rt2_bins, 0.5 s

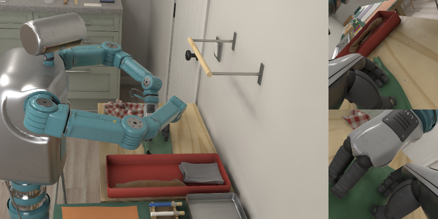R 571 81 19, 0 0 -100, 5 100 0, 30, tips 15 25 124, 21 70 125, 4 70 125. L 492 85 19, 0 0 -100, 6 100 0, 32, tips 15 -23 124, 22 -70 125, 4 -70 125. Base. Camera 238 -1571 1019, 17 87 -46, 99 -15 8

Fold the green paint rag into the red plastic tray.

0 128 128 124 128 128 128 168 128 127 128 128 128 128 128 128 128 128 128 124 128 128 128 169 128 128 128 128 128 128 128 128 128 128 128 128
